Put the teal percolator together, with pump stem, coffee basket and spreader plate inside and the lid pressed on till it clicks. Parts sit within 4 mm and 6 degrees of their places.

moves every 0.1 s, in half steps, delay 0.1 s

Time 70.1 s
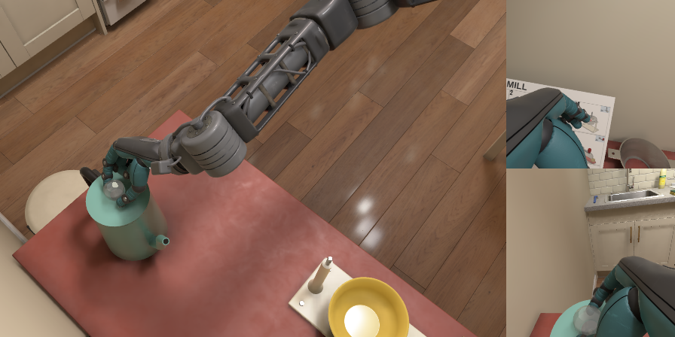C562 R448683332451577458436501577015t515525624i516566625m506544563r490543555e548634400 L585646248440577522531497595096t515512623i521394624m504394625r487393622e698660266

hold
hold
hold
Rt502508498i501492498
Rt501500500i501500500
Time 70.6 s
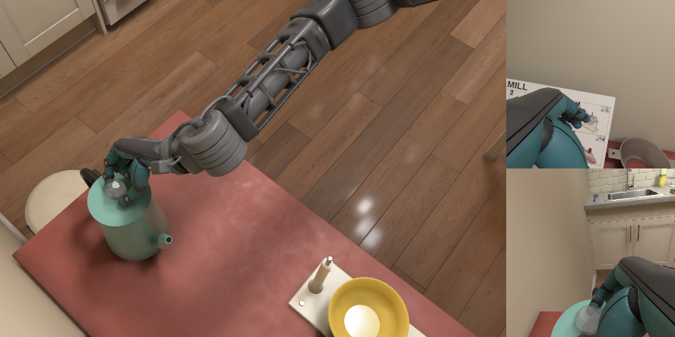C562 R448682332452577458436502577015t513525624i515567625m506544563r490543555e547634400 L586646248440577522532497595096t515512623i521394624m504394625r487393622e698660266

Rt500498500i500502500
Rt500496500i500504500
R500498500t501493500i500509500m500499503r500499503
Rt502492500m500500506r500499505
Rt502495500m500500506r500499506
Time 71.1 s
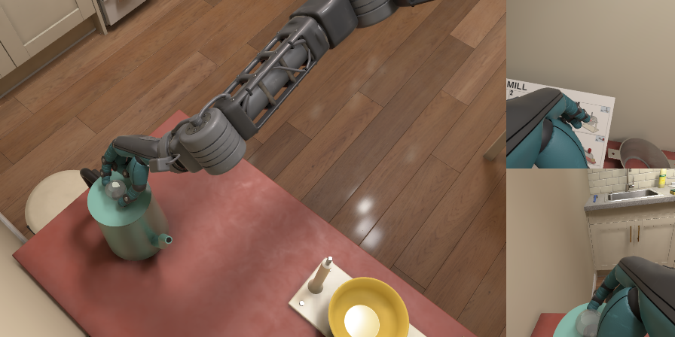C562 R448681332452577458436502577023t513520624i515572625m506544564r490542556e547634400 L585646248440576522532497595096t515512623i521394624m504394625r487393622e698660266

Rm500500506r500499506
R502498501i500501500m500500505r500499505
R505490503m500500504r500499504
R509478508
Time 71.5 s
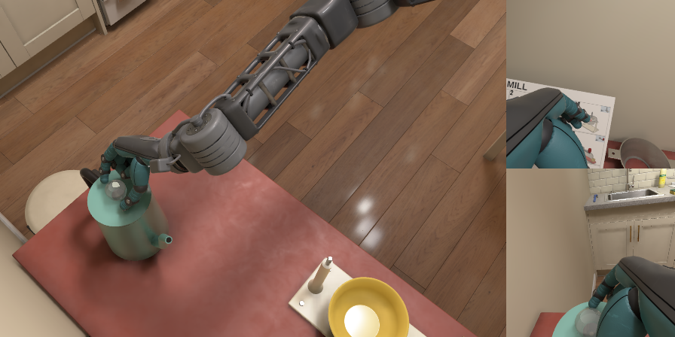C562 R448681332452577458436502577030t515515624i515577625m506544572r490541564e547634400 L585646248440577522532497595096t515512623i521394624m504394625r487393622e698660266

R512470513
R520462517
R527456523e499468548
R531452527
